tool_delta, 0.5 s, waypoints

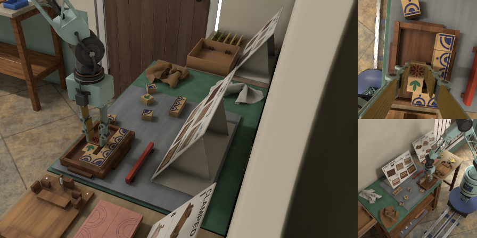R -231 749 835, 0 100 0, 94 0 -35, 38. Base. Camera 1645, 5 61 79, 100 -7 0

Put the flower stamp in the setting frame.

R498500503501500500515 B500500500
